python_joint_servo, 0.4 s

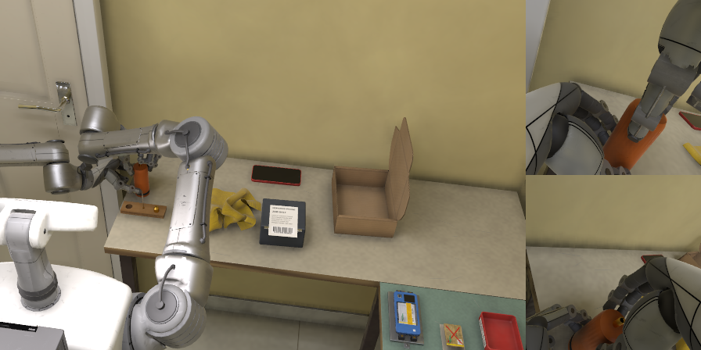R joints 111 25 -101 88 86 -90 132, 696 11 96, 0 0 -100, 65 -76 0, 36, tips 14 24 134, 26 76 136, 7 77 136, -11 46 60. L joints 80 54 -89 92 -131 7 -64, 697 18 33, 2 -87 -49, -100 -2 -1, 34, tips 14 -25 134, 27 -75 135, 7 -75 135, -11 -47 60. Torso joints 552. Base. Camera -602 -423 1241, 76 5 -65, 12 -99 6
right.servo_j([1.929, 0.428, -1.766, 1.540, 1.494, -1.563, 2.312])
right.gripper.move(0.036)
right.move_thumb(0.014, 0.024, 0.134)
right.move_index(0.026, 0.076, 0.136)
right.move_middle(0.007, 0.077, 0.136)
right.move_ring(-0.011, 0.046, 0.060)
left.servo_j([1.398, 0.950, -1.545, 1.599, -2.288, 0.117, -1.118])
left.gripper.move(0.034)
left.move_thumb(0.014, -0.025, 0.134)
left.move_index(0.027, -0.075, 0.135)
left.move_middle(0.007, -0.075, 0.135)
left.move_ring(-0.011, -0.047, 0.060)
torso.move(0.552)
base.move(0.000, 0.000, 0.000)

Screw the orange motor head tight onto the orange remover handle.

right.servo_j([1.907, 0.535, -1.766, 1.694, 1.318, -1.393, 2.082])
right.gripper.move(0.039)
right.move_thumb(0.014, 0.022, 0.134)
right.move_index(0.026, 0.078, 0.136)
right.move_middle(0.007, 0.078, 0.135)
right.move_ring(-0.011, 0.045, 0.061)
left.servo_j([1.382, 0.941, -1.537, 1.591, -2.297, 0.129, -1.121])
left.gripper.move(0.019)
left.move_thumb(0.019, -0.067, 0.117)
left.move_index(0.023, -0.053, 0.128)
left.move_middle(0.006, -0.053, 0.126)
